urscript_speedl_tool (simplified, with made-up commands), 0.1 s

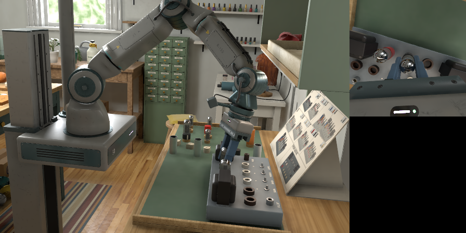R 155 388 947, -25 97 -7, -23 1 97, 27. Base. Camera 496, 1 28 96, 100 -4 0

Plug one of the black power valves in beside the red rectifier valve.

speedl(in_tool([0.000, 0.000, 0.000, -0.04, 0.02, -0.01]), a=5)
rq_move(166)
set_base([0.000, 0.000, 0.00])
